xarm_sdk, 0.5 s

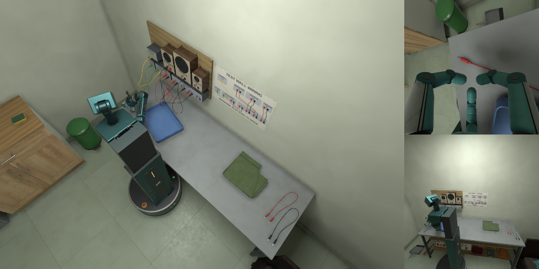R 478 -262 94, 36 29 -89, -57 -68 -46, 22, tips 0 -19 137, 16 9 137, -17 10 137. Base. Camera -827 156 1620, 36 -37 -86, -73 -68 0
arm.set_servo_cartesian([477.7, -262.3, 94.1, -152.6, -4.8, -42.3])
arm.set_gripper_position(124)
arm.move_thumb(0.0, -19.5, 136.7)
arm.move_index(16.0, 9.2, 136.6)
arm.move_middle(-16.7, 9.6, 136.6)
base.move(0.0, 0.0, 0.0)

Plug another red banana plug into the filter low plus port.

arm.set_servo_cartesian([499.1, -242.9, 57.8, -148.7, 0.0, -38.6])
arm.set_gripper_position(127)
arm.move_thumb(0.0, -19.6, 137.0)
arm.move_index(15.3, 9.3, 136.4)
arm.move_middle(-16.4, 10.0, 136.8)
